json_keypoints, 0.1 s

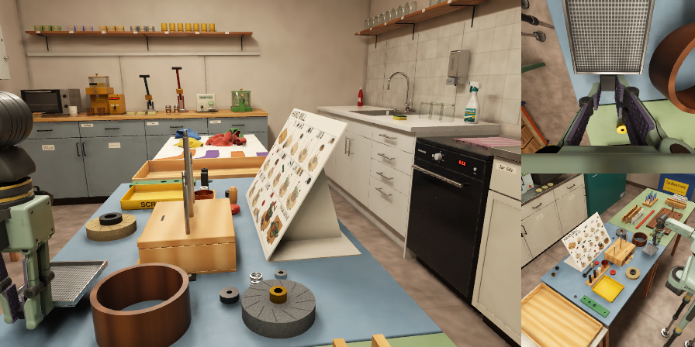R 486 -437 54, 0 -1 -100, 97 -24 0, 23. Base. Camera 683 -918 337, 25 94 -25, 97 -26 -1
{"arm": {"points": [486.1, -436.3, 173.6, 465.1, -432.0, 53.6, 506.7, -442.4, 53.6]}, "base": [0.0, 0.0, 0.000]}

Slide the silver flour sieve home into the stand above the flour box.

{"arm": {"points": [485.8, -390.3, 200.6, 476.1, -386.4, 80.6, 494.8, -395.9, 80.6]}}
